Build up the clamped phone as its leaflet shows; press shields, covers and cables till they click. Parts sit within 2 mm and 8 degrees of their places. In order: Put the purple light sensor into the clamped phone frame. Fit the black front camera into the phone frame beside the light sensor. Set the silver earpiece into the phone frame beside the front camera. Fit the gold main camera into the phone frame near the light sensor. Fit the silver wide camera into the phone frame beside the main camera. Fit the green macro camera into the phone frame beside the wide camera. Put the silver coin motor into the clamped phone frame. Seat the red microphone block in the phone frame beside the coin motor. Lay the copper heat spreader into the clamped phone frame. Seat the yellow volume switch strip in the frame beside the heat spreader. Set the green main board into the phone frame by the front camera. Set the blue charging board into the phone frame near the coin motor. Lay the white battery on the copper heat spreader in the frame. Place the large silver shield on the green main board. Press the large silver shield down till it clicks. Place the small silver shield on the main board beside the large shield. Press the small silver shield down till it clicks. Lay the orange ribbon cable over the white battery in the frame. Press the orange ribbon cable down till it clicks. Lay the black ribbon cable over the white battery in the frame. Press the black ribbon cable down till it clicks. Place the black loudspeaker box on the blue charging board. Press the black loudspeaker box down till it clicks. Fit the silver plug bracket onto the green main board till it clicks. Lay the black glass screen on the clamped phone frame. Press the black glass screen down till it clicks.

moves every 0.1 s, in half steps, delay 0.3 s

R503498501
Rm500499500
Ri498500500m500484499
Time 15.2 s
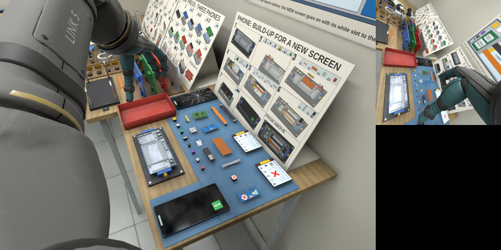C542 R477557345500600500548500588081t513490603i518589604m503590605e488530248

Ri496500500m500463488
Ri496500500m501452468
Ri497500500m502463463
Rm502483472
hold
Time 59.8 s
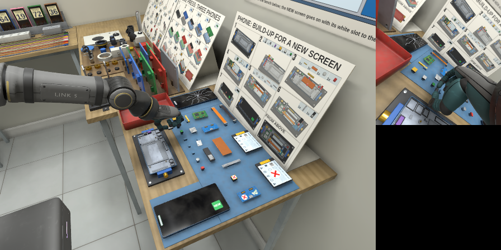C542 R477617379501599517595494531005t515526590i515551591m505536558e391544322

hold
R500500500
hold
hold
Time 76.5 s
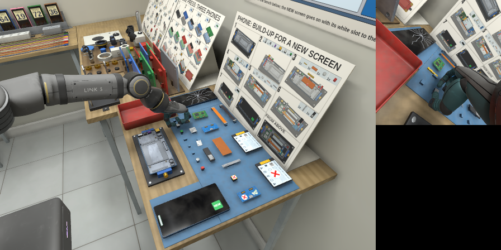C542 R486625389500600500595500530005t514527590i515552591m505536562e403558331

Rt501500500i500498500m500500499
Rt500502500i500497500m500500501
Rt500502499i500498499m500500499
Rt500501500i500499500m500500501
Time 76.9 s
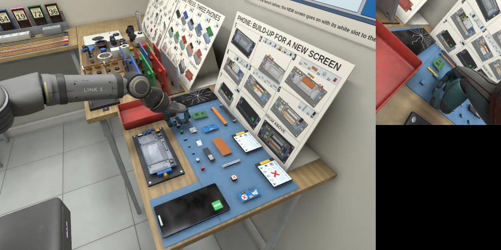C542 R486625389500600500595500530003t514528590i515550591m505537562e403558331

Ri500498499
Rt500501499m500500498
Rt500502499
Rm500500497
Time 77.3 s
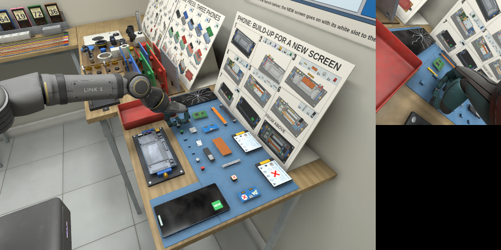C542 R486625389500600500595500530001t515529590i515549591m505537562e403558331

R502494499m500500497
R502486499
R498472494501500502500
R489458486504500507500
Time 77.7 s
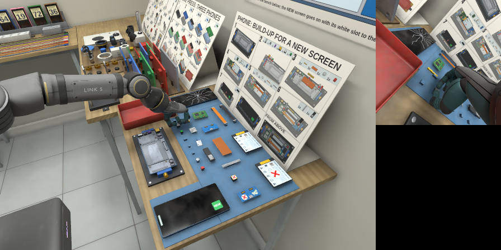C542 R486625389500600500595500530001t515529590i515549591m505537559e403558331

R471458466509500513500
R450468444515500526500
R441486435515500531500
R450496444512500526500
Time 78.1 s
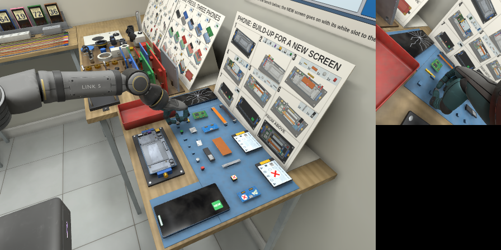C542 R485619387497600502595503530001t514529590i515549591m505537557e402553328

R468500466506500517500
hold
R497500495
hold
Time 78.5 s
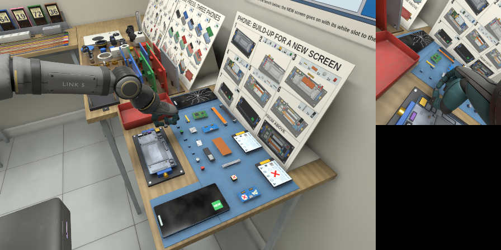C542 R476617379483598510594513531001t514529590i515549591m505537557e399540321

hold
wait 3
R499502498
R498504497
R491510494502498499500
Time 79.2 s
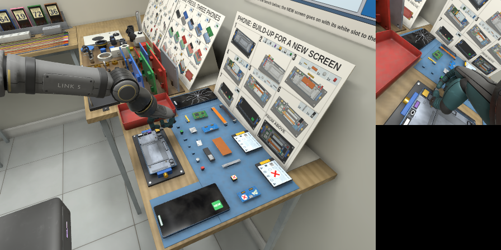C542 R474617378480598510594516531001t514529590i515549591m505537557e400539321

R488514493
R488514493503498501500
R492510495
hold
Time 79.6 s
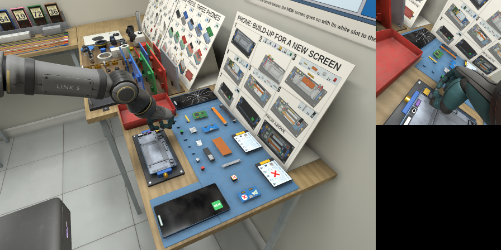C542 R473619377481598510594515532001t514529590i515549591m505537557e399539320

R499504498
R500504500
R502506499
hold
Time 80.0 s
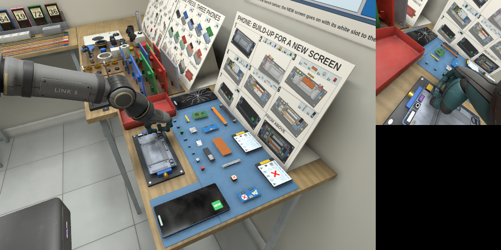C542 R472620377480597511593515532001t514529590i515549591m505537557e399538320

hold
R505500497
R507500496
hold
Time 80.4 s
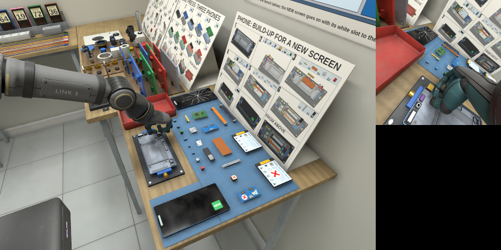C542 R472621377480597511593515532001t514529590i515549591m505537557e399539320

hold
R503498498t501502499
hold
hold
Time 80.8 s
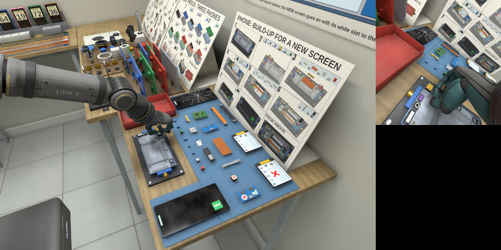C542 R472621376480597511593515532001t515529590i515548591m505537557e399538320

Rt500501500i500499500
Rt499500500i500501500
Rt500499500
Rt500498500i500502500
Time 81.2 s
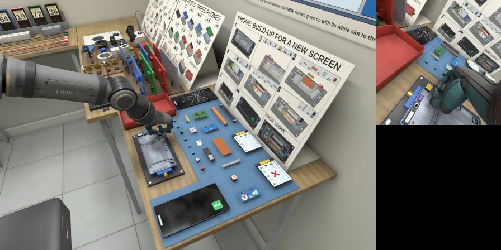C542 R472621376480597511593515532001t515529590i515548591m505537557e399538320

Rt500497500i500503500
Rt500498500m500500502
Rm500500504
Ri500501500
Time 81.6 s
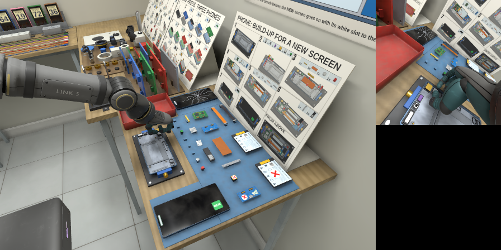C542 R473621376480597511593515532004t515527590i515550591m505537557e400538320

R502498499m500500503
R502494499499500498500
R501488497493500490500
R500482493488498477500
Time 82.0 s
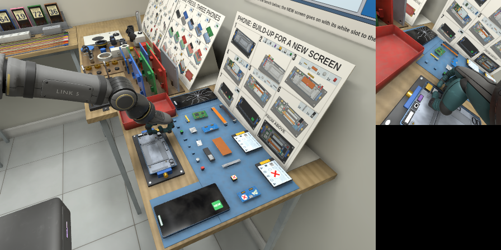C542 R473621376480597511593515532006t515526590i515552591m505537562e399538320

R497480492483498470500
R499484491483498470500
R501490494489500479500
hold
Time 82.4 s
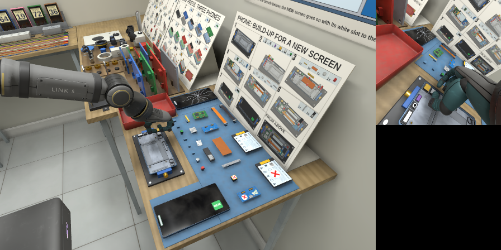C542 R473618375490599505594508532006t515526590i515552591m505536562e394541320

R502498499
hold
hold
hold
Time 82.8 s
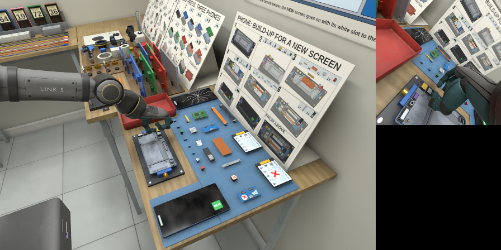C542 R473617375500600500595500532006t515526590i515552591m505536562e389545321

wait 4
R502500496
hold
hold
hold
R514498503
R529500508t500501500
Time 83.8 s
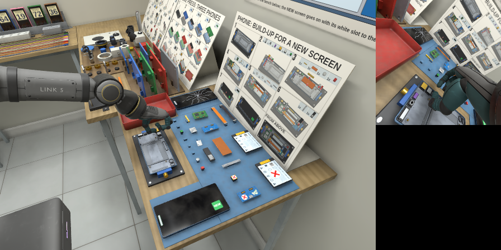C542 R473617374499600500595501532006t515526590i515552591m505536562e389544321

R561506517500502500500
R585514524500504500500
R583518522
R563516516500504500500
R532510508
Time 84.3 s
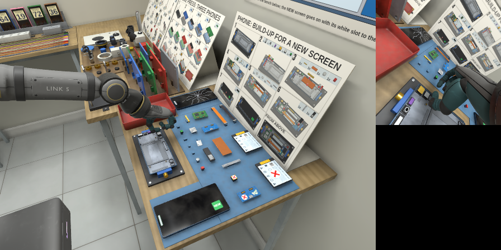C542 R479618376499600500595501531005t515527590i515552591m505536562e396547325

hold
R503500501502500499500
hold
hold
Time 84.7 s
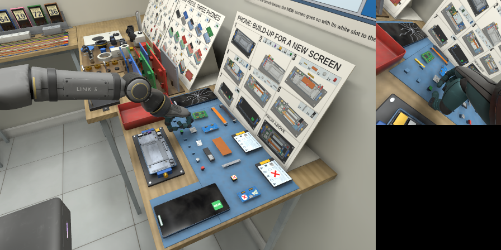C542 R489621379499600499596501529005t515527590i515552591m505537562e403551328

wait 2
R501502502
R503508505
R503516508
R504520509
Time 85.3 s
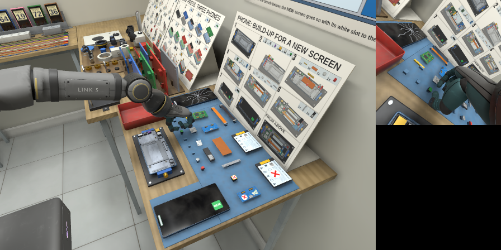C542 R489621379500600500596500529005t515527590i515552591m505537562e402551328

R502518506
R502512503
hold
hold
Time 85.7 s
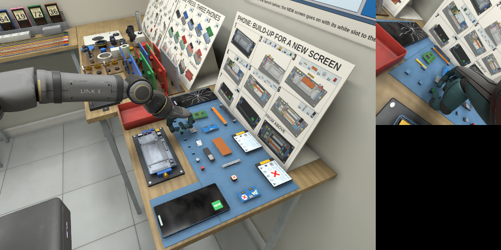C542 R490624381500600500596500529005t515527590i515552591m505537562e403553329

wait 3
Rt500504500i500496500
hold
Ri500495500
Rt500499500i500499500
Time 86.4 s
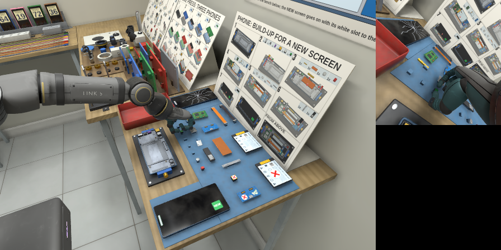C542 R490625381500600500596500529005t515527590i515552591m505537562e403554329

Rt500501499i500498499m500500499
Rm500500498
Rm500500497
hold
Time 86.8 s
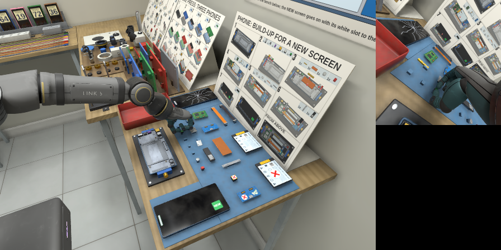C542 R490625381500600500596500529000t515530590i515548592m505536562e403554329

R502494499m500500498
R502488499m500500498
R497474495501500502500
R486462490504500507500
